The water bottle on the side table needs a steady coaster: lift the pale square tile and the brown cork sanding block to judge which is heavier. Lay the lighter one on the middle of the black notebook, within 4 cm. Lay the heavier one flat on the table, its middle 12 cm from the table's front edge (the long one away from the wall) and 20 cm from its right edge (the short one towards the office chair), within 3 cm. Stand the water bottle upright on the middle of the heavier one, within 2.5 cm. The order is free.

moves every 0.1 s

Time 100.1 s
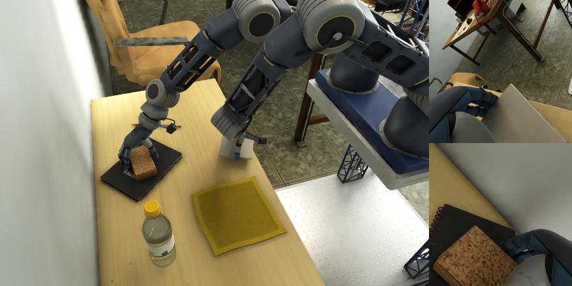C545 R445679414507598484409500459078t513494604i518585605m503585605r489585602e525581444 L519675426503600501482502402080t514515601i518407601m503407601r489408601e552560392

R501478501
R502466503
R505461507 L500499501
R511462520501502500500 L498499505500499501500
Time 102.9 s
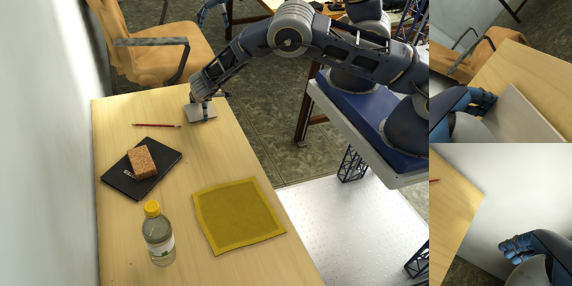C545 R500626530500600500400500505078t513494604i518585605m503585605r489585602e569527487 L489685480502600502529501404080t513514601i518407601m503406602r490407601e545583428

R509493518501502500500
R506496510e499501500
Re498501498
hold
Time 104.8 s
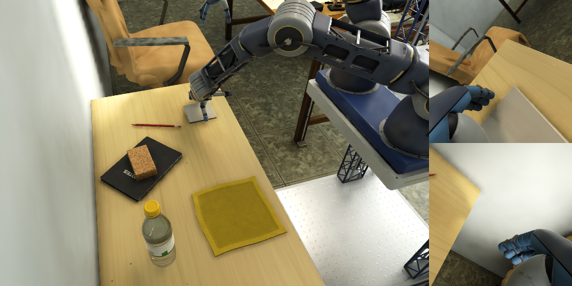C545 R502625534500600500400500506078t513494604i518585605m503585605r489585602e569528487 L488683480502600502529502404080t513525595i518398596m503397597r489396594e545582428

L501471498
L501465495500499500500t500497502i500507504m500506504r500506504
L499461484500495500500t500488507i500513508m500512508r500512508
L497462470500491500500i500513507m500512507r500512507
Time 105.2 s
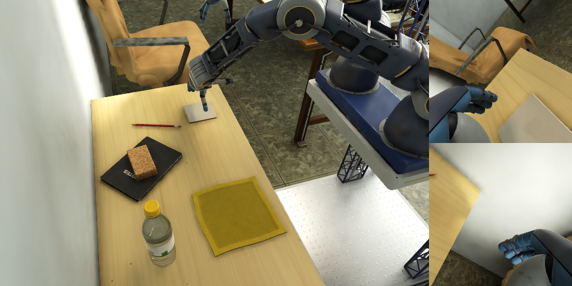C545 R502625534500600500400500506078t513494604i518585605m503585605r489585602e569528487 L488669475502600502533501406080t512518599i518406602m503404602r489404599e549571426

L495467459500487500500t500491505i500513505m500513504r500513505
L495474453500485500500t500495502i500513502m500513501r500513502e511471479
L495478450499485500500t500486503m500511501r500511501e511475479
L494478449499485500500i500506500r500505500e511477478
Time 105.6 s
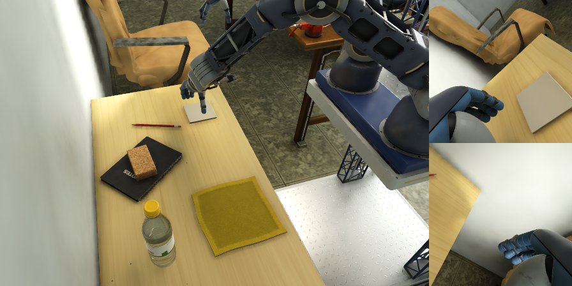C545 R502625534500600500400500506078t513494604i518585605m503585605r489585602e569528487 L485658456501600502553501415073t512506604i518421605m503419605r489419602e553558416

L494478449500484500500t500492501i500504500m500506500r500505500e511479479
L495478449500484500500t500495500m500504500r500504500
L495479449499485500500t500499500m501500500r500504500
L494479449499485500500t500494500i500504500m500501500
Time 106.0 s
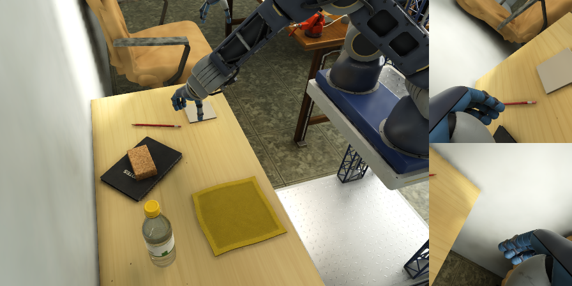C545 R502625534500600500400500506078t513494604i518585605m503585605r489585602e569528487 L483649434501600502571501429063t513499605i518424605m504423605r490423602e559549408

L494479449499485500500t500498500i500501500
L494479449500484500500t500494500i500503500m500503500
L494478449500484500500t500501500i500498500m500501500
L495478450499485500500t500501500
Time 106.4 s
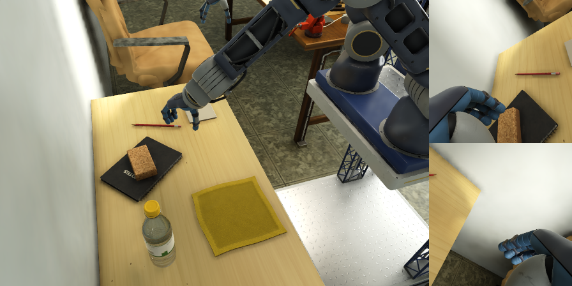C545 R502625534500600500400500506078t513494604i518585605m503585605r489585602e569528487 L480640412500600502585501448058t513496605i518425605m503425605r490424602e563544402

L495478450499485500500m500499500
L494479450500485500500e505495496
L494479449500484500500
L494479450499484500500
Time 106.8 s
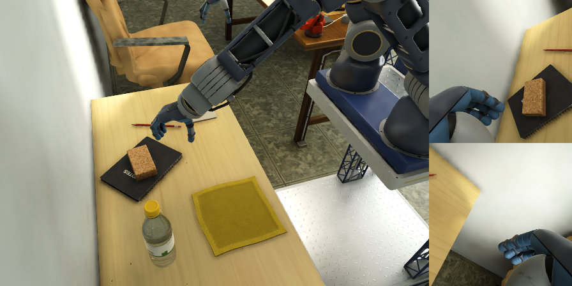C545 R502625534500600500400500506078t513494604i518585605m503585605r489585602e569528487 L477631390500600501595500469060t512497605i518424605m503424605r490424602e566541399

L495478449499485500500
L495479449499485500500
L494484448499485500500
L494489447500487500500
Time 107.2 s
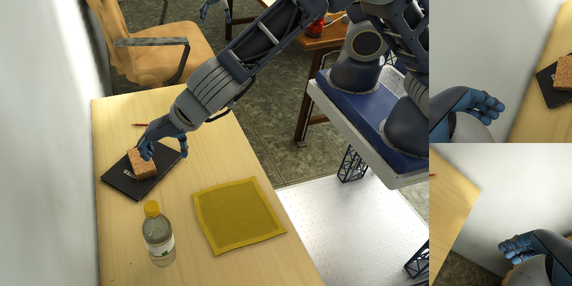C545 R502625534500600500400500506078t513494604i518585605m503585605r489585602e569528487 L474624368500600500599500490060t512497605i518424605m503424605r490424602e566542396

L494497446500493500500
L494504447e486520475
L495508455
L496508463500500501500
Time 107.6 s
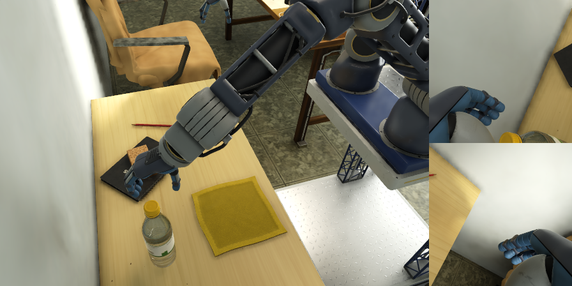C545 R502625534500600500400500506078t513494604i518585605m503585605r489585602e569528487 L471626348501600500600499494060t512497605i518424605m503424605r490424602e560549386

L498505473
L499504482
L499501491
hold
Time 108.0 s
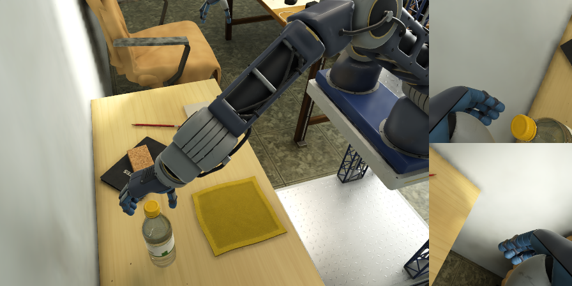C545 R502625534500600500400500506078t513494604i518585605m503585605r489585602e569528487 L470628341500600500600500494060t512497605i518424605m503424605r490424602e559553380

hold
hold
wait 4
L500503502
L499508503t500496500i500505500m500505500r500505500
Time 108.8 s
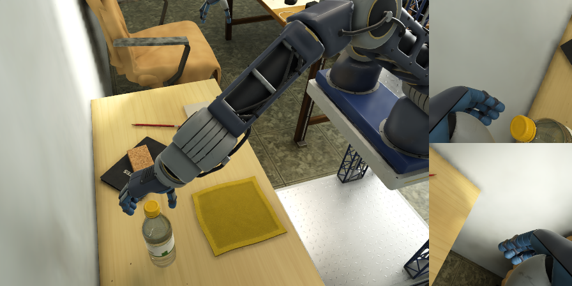C545 R502625534500600500400500506078t513494604i518585605m503585605r489585602e569528487 L470629341500600500600500494060t512497605i518424605m503424605r490424602e558554380

L498512503
L498512503t500496500
L499510503t500494500i500504500
L500506502t500501500i500501500
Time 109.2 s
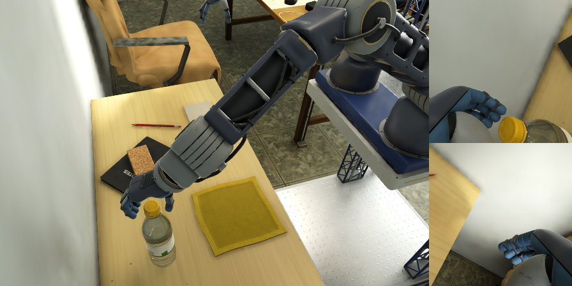C545 R502625534500600500400500506078t513494604i518585605m503585605r489585602e569528487 L469634343500600500600500494049t513491605i517430605m503429605r490428602e557556380

L500502501t500500499
Lt500501500
L501499500
Lt500494500i500507500m500506500r500506500
Lt500488500i500513500m500512500r500512500
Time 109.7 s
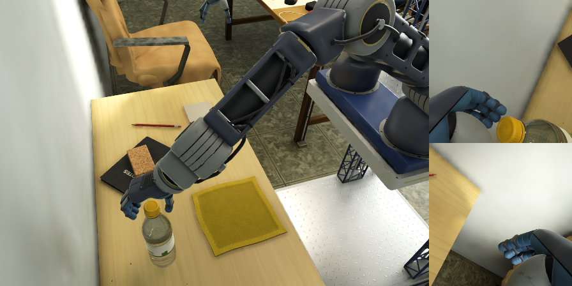C545 R502625534500600500400500506078t513494604i518585605m503585605r489585602e569528487 L469634343500600500600500494048t513491605i517431605m503430605r490430602e557556380

Lt500488500i500512500m500512500r500512500
Lt500489500i500511500m500512500r500512500
Lt500501500i500500499m500499500r500505500
Lt501493498i500504499m500499499
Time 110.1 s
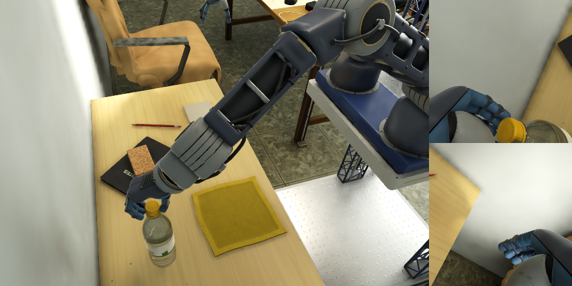C545 R502625534500600500400500506078t513494604i518585605m503585605r489585602e569528487 L469634343500600500600500494027t512482605i518442606m503442606r490444602e557556380

Lt502483495i500508497m500501498
Lt502479493i500512497m500505498
Lt502482494
Lt502480494i499516496m500508498r500503500
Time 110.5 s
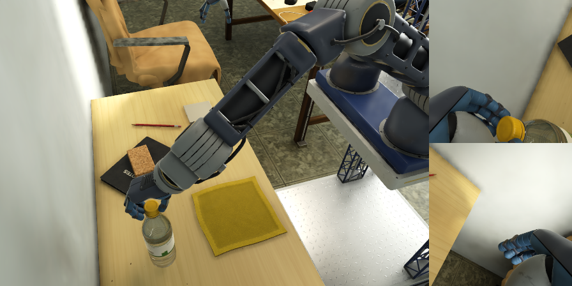C545 R502625534500600500400500506078t513494604i518585605m503585605r489585602e569528487 L469634342500600500600500494025t513478603i518440605m503441604r490444602e557556380

Lt502481494
Lt502480494i499517496r500503500
hold
hold
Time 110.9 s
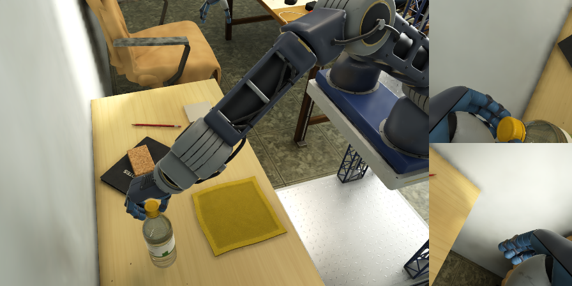C545 R502625534500600500400500506078t513494604i518585605m503585605r489585602e569528487 L469634342500600500600500494024t513479604i518442606m503442605r490447602e557556380

Le502499495
Le506497488
Le508497483
Le509498482
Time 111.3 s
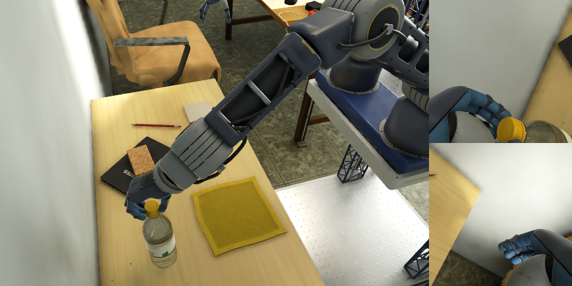C545 R502625534500600500400500506078t513494604i518585605m503585605r489585602e569527488 L469634343500600500600500494024t512479604i518442606m503443604r490447602e559555376

Le508499483
Le508500483
Le507501484
Le507502484
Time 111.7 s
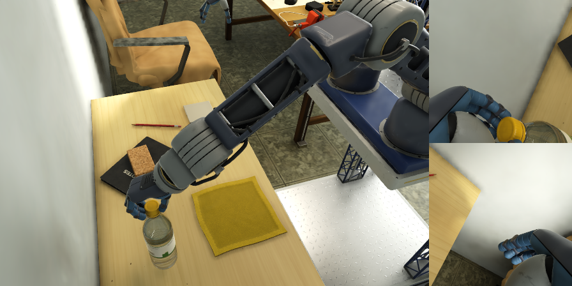C545 R502625534500600500400500506078t513494604i518585605m503585605r489585602e569528487 L469634342500600500600500494024t512479604i518442606m503443604r490447602e563554369

Le507502484
Le506503485
Le506503486
L501496500
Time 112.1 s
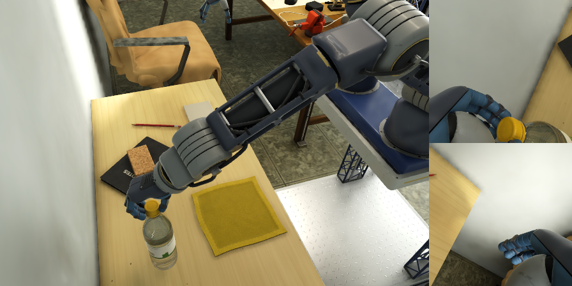C545 R502625534500600500400500506078t513494604i518585605m503585605r489585602e569528487 L469634343500600500600500494024t512479604i518442606m503443605r490447602e565555362

L501493500e503499497
L501488503t504479493i498516495e503496501
L501483505e504493504
L502480510
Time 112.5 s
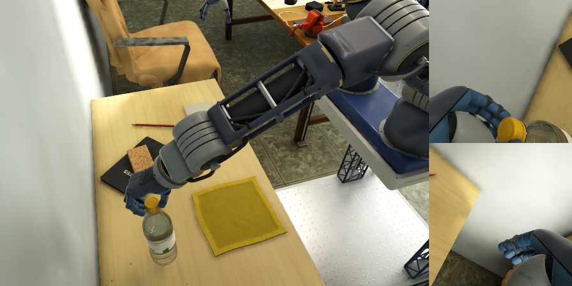C545 R502625534500600500400500506078t513494604i518585605m503585605r489585602e569528487 L469631343500600500600500494024t513479604i517442606m503443605r490447602e567554362

L503481515
L504484522
L504489527t501478493m501505499
L505493534
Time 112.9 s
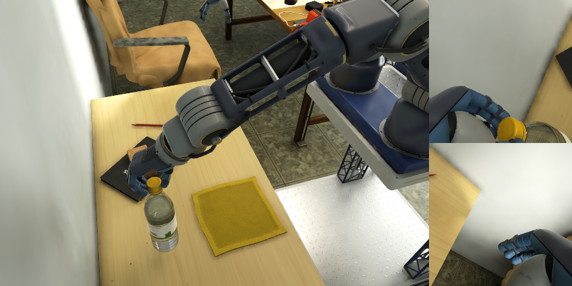C545 R502625534500600500400500506078t513494604i518585605m503585605r489585602e569528487 L470625352500600500600500494024t514479604i516442606m503443605r490447602e569548368

L506496540
L507497545
L507498548
L508498549t500479493
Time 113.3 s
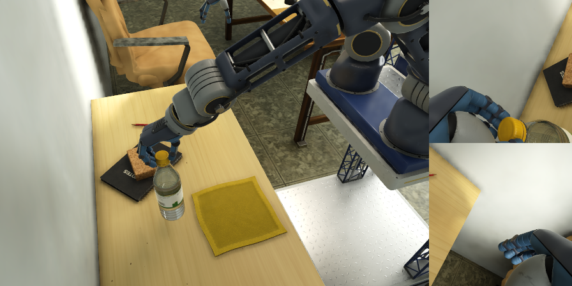C545 R502625534500600500400500506078t513494604i518585605m503585605r489585602e569528487 L472625371500600500600500494024t514479604i517442606m504443605r490447602e570542378

L508498550
L507497550
L507498550
L508498549
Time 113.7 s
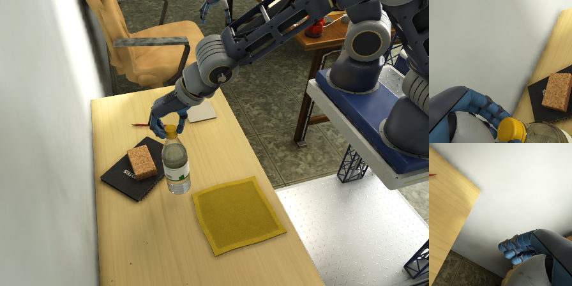C545 R502625534500600500400500506078t513494604i518585605m503585605r489585602e569528487 L475625392500600500600500494024t512479604i517442606m504442605r490447602e571537392

L508498549
L507497550
L507497550
L507497549
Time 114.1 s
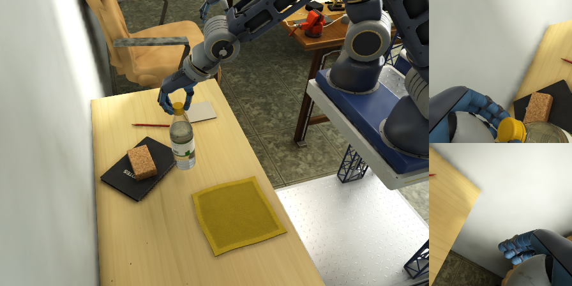C545 R502625534500600500400500506078t513494604i518585605m503585605r489585602e569528487 L478624413500600500600500494024t512479604i517442606m504442605r490447602e573535406

L508498549
L508498549
L508498549
L507498549
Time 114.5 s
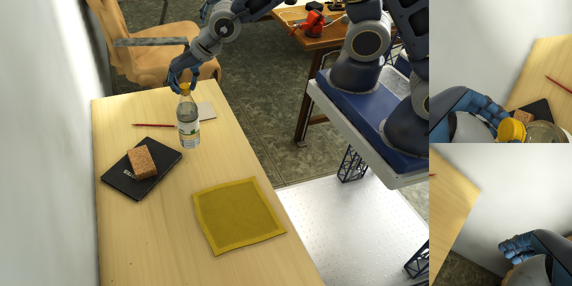C545 R502625534500600500400500506078t513494604i518585605m503585605r489585602e569528487 L481625434500600500600500494024t512479604i517442606m504442605r490447602e576535421

L507498550
L508498549
L508497549
L507498547
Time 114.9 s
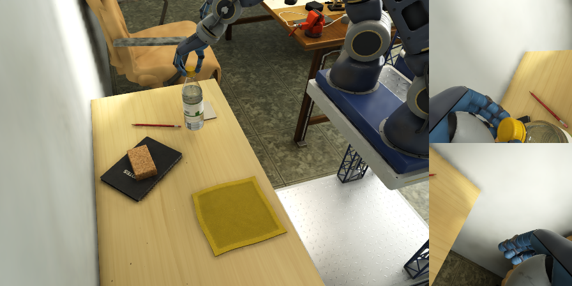C545 R502625534500600500400500506078t513494604i518585605m503585605r489585602e569528487 L483624455500600500600500494024t512479604i517442606m504442605r490447602e579538436

L507498545
L506498540
L506499534
L505502527
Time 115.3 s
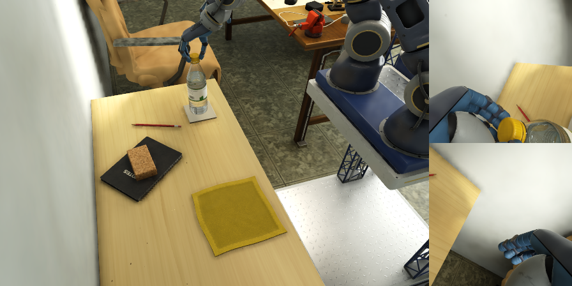C545 R502625534500600500400500506078t513494604i518585605m503585605r489585602e569528487 L485625473500600500600500494024t512479604i517442606m504442605r490447602e582543447

L504504521t502479494m500506497
L503506515
L502508509
L502508505
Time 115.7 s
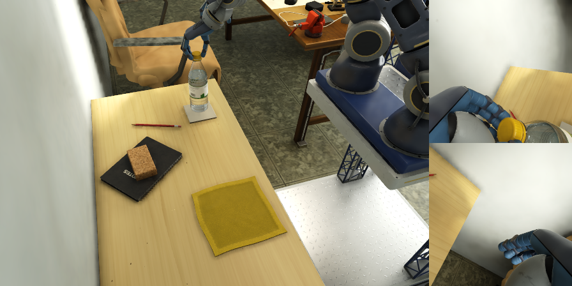C545 R502625534500600500400500506078t513494604i518585605m503585605r489585602e569528487 L486628480500600500600500494024t512479604i517442606m503443605r490447602e582546452

L501508501
L501506500
L501504499
L502501500
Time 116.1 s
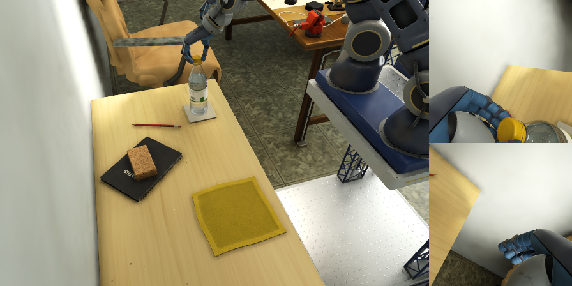C545 R502625534500600500400500506078t513494604i518585605m503585605r489585602e569528487 L486632480500600500600500494024t512479604i517442606m503443605r490447602e581548453

hold
hold
hold
L501500499t501486496i501511497m500504499
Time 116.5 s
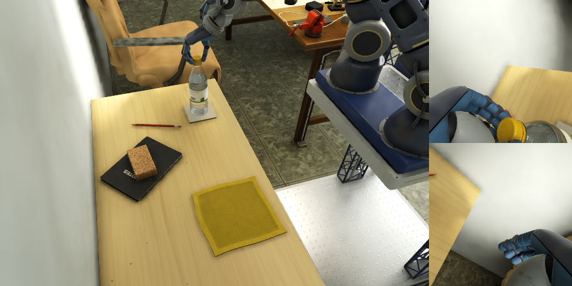C545 R502625534500600500400500506078t513494604i518585605m503585605r489585602e569528487 L486632480500600500600500494024t512479604i517442606m503443605r490447602e581548453

Lt500497500i500503500m500501500
Lt500502500i500498500m500498500r500498500
Lt500503500i499496500m500496500r500496500
Lt500506500i499493500m500493500r500491500
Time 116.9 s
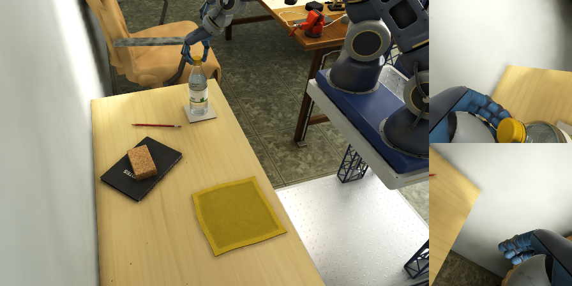C545 R502625534500600500400500506078t513494604i518585605m503585605r489585602e569528487 L486632480500600500600500494029t512482605i517440606m503440605r490445602e581548453

Lt501517499i500483499m500483500r500480500
Lt501514499i501487499m500487500
Lt501509500r500488500
hold
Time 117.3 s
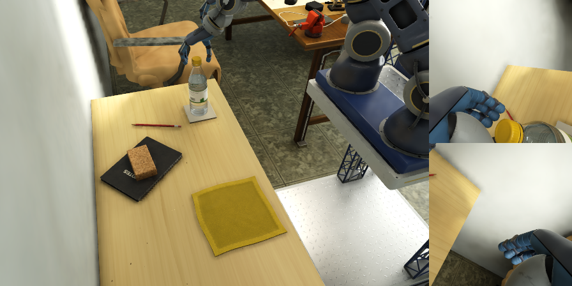C545 R502625534500600500400500506078t513494604i518585605m503585605r489585602e569528487 L486632480500600500600500494058t513496604i517425605m503426605r489426603e581548453

hold
L501496500
L501490500
L501483499
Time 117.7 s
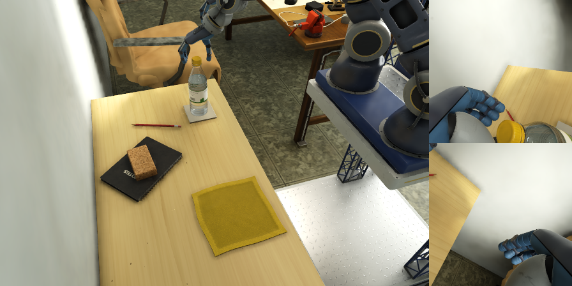C545 R502625534500600500400500506078t513494604i518585605m503585605r489585602e569528487 L486631480500600500600500494059t513497605i517425605m503425605r489425603e581547452

L503474496
L506469490
L515473475
L522481461
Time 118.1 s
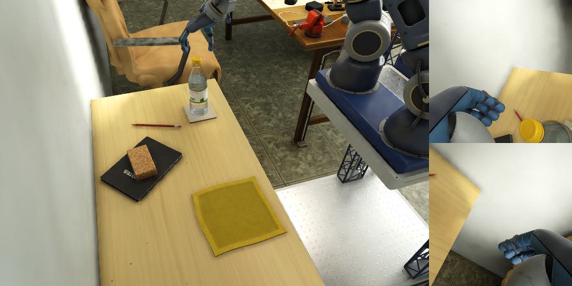C545 R502625534500600500400500506078t513494604i518585605m503585605r489585602e569528487 L489620475500600500600500494059t513497605i518425605m503425605r489425603e586540447

L526487453
L526491454
L523493459
L519494466
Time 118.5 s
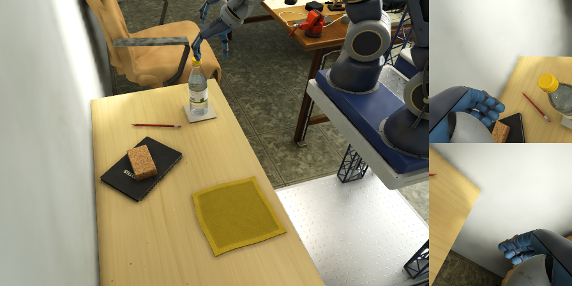C545 R502625534500600500400500506078t513494604i518585605m503585605r489585602e569528487 L499616457500600500600501494059t513497605i518425605m503425605r489425603e594529435

L515495475
L511496484
L506497492
L502499497
